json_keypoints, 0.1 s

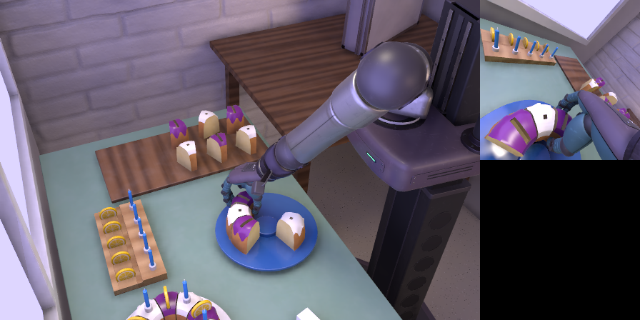R 410 -29 63, 1 -1 -100, 68 -73 1, 51, tips 15 12 125, 24 77 125, 6 77 125, -10 42 59, -22 41 54. Base. Camera 658 795 945, -21 -73 -65, -96 29 0
{"arm": {"points": [408.9, -27.5, 183.2, 385.9, -2.7, 62.8, 433.8, -54.6, 63.7], "thumb": [15.0, 11.8, 124.6], "index": [24.3, 77.4, 125.3], "middle": [6.1, 77.4, 125.4], "ring": [-9.8, 41.9, 58.7], "little": [-21.7, 40.6, 54.0]}, "base": [0.0, 0.0, 0.000]}

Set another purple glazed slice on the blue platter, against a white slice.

{"arm": {"points": [408.0, -27.2, 179.1, 384.3, -1.7, 58.7, 433.7, -55.0, 59.6], "thumb": [15.0, 9.8, 124.6], "index": [24.2, 79.4, 125.2], "middle": [6.3, 79.4, 125.4], "ring": [-9.9, 41.2, 59.1], "little": [-21.3, 40.6, 54.0]}, "base": [-0.1, 0.0, 0.000]}
